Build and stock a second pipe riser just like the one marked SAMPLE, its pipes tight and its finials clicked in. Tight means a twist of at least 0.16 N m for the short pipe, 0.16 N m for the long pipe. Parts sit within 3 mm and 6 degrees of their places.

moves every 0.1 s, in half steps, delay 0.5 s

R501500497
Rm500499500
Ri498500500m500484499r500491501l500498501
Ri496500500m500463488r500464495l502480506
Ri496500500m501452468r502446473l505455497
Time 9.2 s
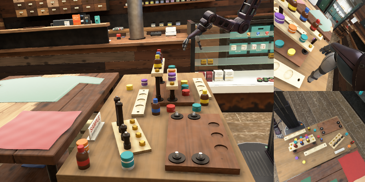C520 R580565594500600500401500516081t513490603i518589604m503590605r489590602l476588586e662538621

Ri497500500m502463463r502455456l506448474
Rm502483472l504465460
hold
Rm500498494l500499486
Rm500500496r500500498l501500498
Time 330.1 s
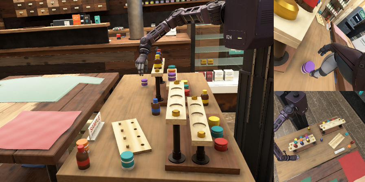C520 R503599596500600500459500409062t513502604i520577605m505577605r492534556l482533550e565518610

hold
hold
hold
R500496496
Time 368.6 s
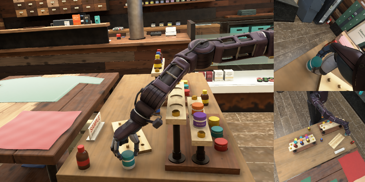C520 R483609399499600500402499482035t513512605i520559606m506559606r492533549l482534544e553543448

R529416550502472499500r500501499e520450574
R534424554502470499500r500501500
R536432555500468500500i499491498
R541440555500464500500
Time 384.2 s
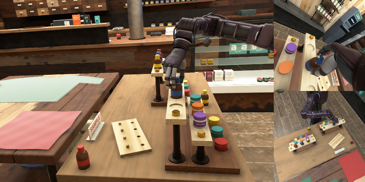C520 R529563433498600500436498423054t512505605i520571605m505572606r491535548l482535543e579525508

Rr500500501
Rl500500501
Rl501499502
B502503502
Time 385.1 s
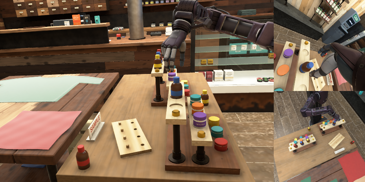C520 R529549433498600500436498423062t512502604i520577605m505576606r492534555l482533549e579519506

B526546535
B523541531
B518531524
B511519515
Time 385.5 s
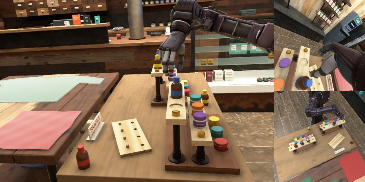C520 R525549415498600499440498420062t512502604i520577605m505576606r492533555l482533550e571519491

B505508507
R504498507 B508508508
B517518517
B526530527
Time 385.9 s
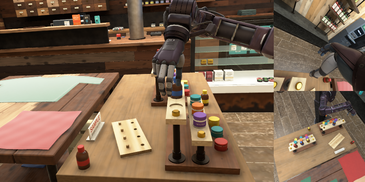C520 R518549378498600500449499414062t512502604i520577605m505576606r492533555l482533550e557519460

B533539534
B536543537
B535542537
B532537533
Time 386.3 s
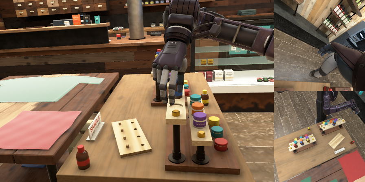C520 R518549368498600499452498412062t512502604i520577605m505576606r492533555l482533550e552519449

B525529526
B516518517
hold
hold
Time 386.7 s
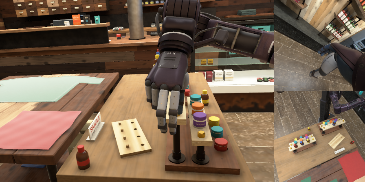C520 R512549334498600499461499408062t512502604i520577605m505576606r492533555l482533550e539519420

hold
hold
hold
hold
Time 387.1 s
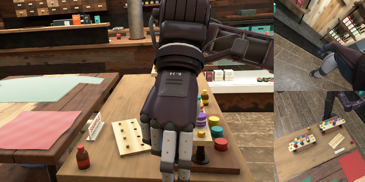C520 R510550309498600499468499405062t512502604i520577605m505576606r492533555l482533550e531519396

hold
hold
hold
hold
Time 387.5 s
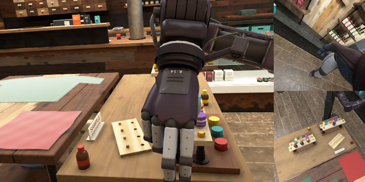C520 R511549309498600499469498405062t512502604i520577605m505576606r492533555l482533550e531519395

R485506509500508500500
R465516524500516500500
R444526539500524500500
R432530549500530500500
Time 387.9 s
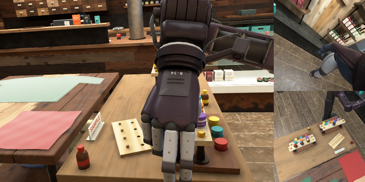C520 R511549308498600499469498405062t512502604i520577605m505576606r492533555l482533550e531519395

R427534557500534500500
R426536562500538500500
R428536566503538501500
R429536568503538501500e511514521
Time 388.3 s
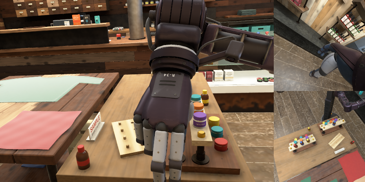C520 R507551310498600499464498407062t512502604i520577605m505576606r492533555l482533550e531520396

R433536570500538500500e510514520
R437536569500536500500e509516518
R440538575501538502500e512512519
R441536576501538502500
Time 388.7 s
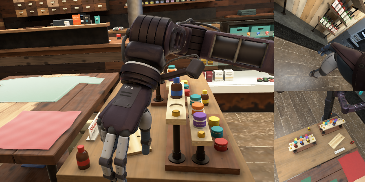C520 R492558322499600499443498418062t512502604i520577605m505576606r492533555l482533550e533525402

R447534578500536500500
R448536579500538500500
R452536582501538502500
R456536584501538502500
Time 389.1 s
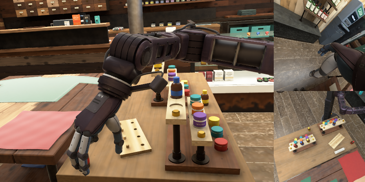C520 R477566336499600500423499436062t512502604i520577605m505576606r492533555l482533550e535528406

R459536586500536500500
R461536590500538500500
R465536592501538502500
R468536593501538502500
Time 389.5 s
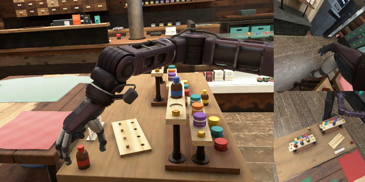C520 R465574353500600500409500459062t512502604i520577605m505576606r492533555l482533550e536531408

R471536593500536500500e497508495
R474534591500536500500e495506491
R481528583501532502500e492506491
R487526569503526501500
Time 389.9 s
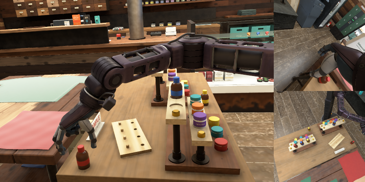C520 R456581371500600500401500485062t512502604i520577605m505576606r492533555l482533550e537534410

R492524545501516502500
R496522524501510502500
R501512509
hold
